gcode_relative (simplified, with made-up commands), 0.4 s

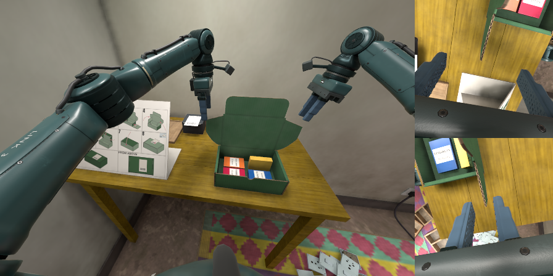R 578 -282 1022, 1 26 -97, 100 -5 0, 26. L 591 60 1017, 0 -7 -100, -100 4 0, 92. Base. Camera 116 9 1233, 81 8 -58, 10 -100 0

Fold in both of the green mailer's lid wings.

T1 G91 G1 X-2.3 Y1.3 Z-26.8 A0.0 B0.0 C-0.5 S25.7
T2 G91 G1 X1.0 Y-9.7 Z-36.6 A0.0 B0.0 C0.0 S34.4
